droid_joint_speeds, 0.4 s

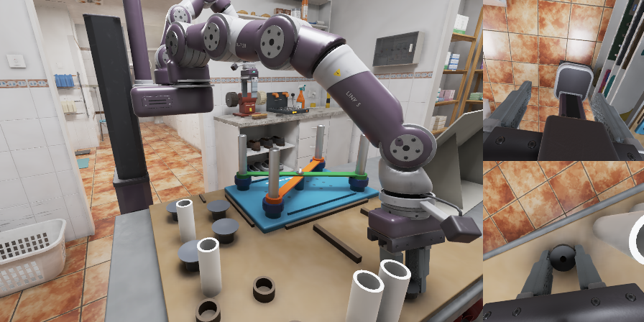R joints 69 92 -4 46 -11 37 -138, 243 -739 880, -4 -20 -98, -97 23 -1, 35. L joints -1 22 15 105 0 39 1, 438 179 1137, 0 0 -100, 0 -100 0, 94. Torso joints 874. Base. Camera -108 -884 1192, 40 86 -32, 90 -43 -2

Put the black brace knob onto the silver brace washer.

[-0.03, -0.40, 0.13, 0.43, -0.06, -0.16, 0.10, 0.73, 0.00, 0.00, 0.00, 0.00, 0.00, 0.00, -0.01, 0.00, 0.000, 0.000, 0.000, 0.000]
